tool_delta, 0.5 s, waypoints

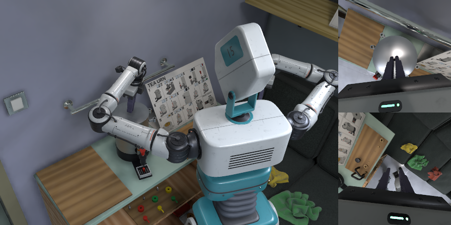R 423 1095 1351, 0 100 0, 92 0 -38, 32. L -166 1106 1309, -17 98 5, 31 0 95, 7. Base. Camera 1384, 1 65 76, 100 -1 0

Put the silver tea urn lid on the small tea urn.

R500500500499500500500 L500500500500500500510 B500500500
